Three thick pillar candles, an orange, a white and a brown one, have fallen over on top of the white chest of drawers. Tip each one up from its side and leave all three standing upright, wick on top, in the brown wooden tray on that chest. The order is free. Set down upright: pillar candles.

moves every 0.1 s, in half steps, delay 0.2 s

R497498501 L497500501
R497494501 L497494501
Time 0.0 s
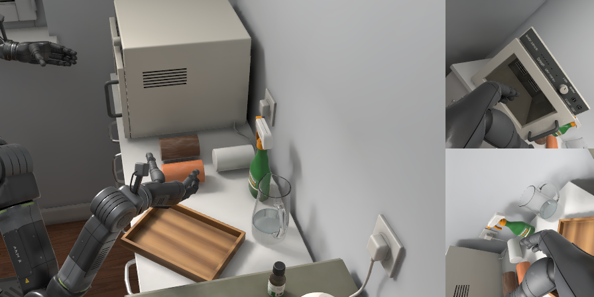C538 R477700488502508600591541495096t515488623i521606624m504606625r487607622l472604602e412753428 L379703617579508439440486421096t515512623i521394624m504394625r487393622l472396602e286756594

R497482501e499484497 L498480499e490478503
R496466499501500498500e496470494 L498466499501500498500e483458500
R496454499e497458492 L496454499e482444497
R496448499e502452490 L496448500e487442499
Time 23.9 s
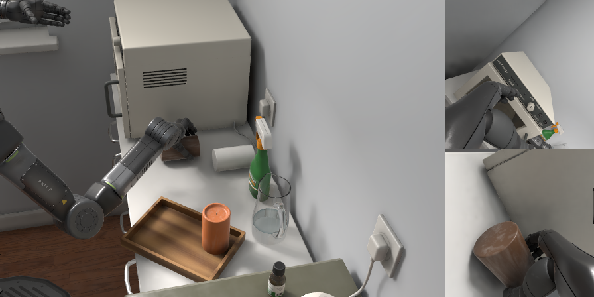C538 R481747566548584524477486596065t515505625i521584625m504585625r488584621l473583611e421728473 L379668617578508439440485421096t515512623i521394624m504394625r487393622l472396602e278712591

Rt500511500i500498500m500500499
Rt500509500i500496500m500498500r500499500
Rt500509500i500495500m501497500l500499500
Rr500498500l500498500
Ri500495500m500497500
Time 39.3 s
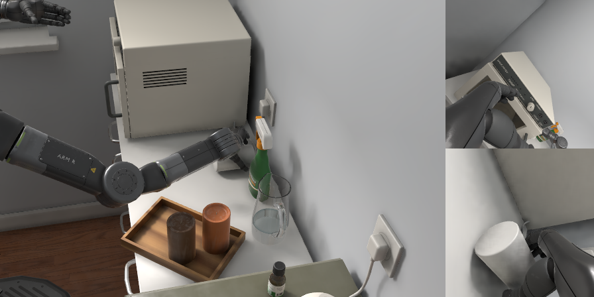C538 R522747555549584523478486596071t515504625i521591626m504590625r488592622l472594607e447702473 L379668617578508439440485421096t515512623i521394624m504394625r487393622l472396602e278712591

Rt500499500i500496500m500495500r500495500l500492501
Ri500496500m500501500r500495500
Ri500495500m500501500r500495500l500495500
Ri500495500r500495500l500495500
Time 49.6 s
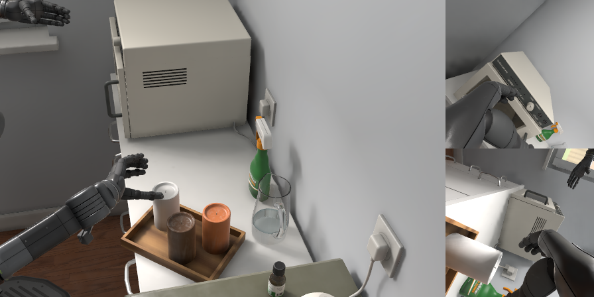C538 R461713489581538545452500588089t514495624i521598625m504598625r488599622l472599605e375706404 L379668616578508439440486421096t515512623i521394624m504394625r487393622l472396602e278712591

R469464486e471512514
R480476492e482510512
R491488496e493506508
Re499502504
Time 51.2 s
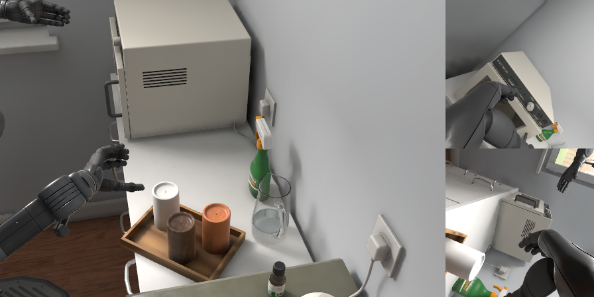C538 R453703484581537545452500588089t514495624i521598625m504598625r488599621l472599605e365711409 L379668616578508439440486421096t515512623i521394624m504394625r487393622l472396602e278713591

hold
hold
hold
hold
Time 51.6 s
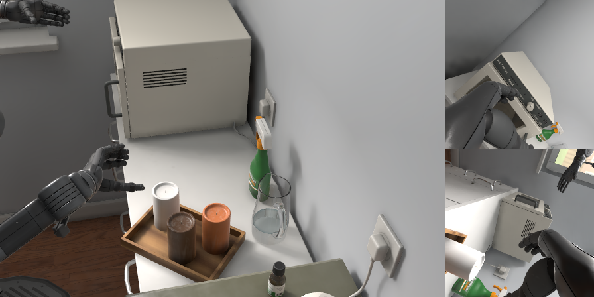C538 R453703484581537545452500588089t514495624i521598625m504598625r488599621l472599605e365711409 L379668616578508439440486421096t515512623i521394624m504394625r487393622l472396602e278713591

done
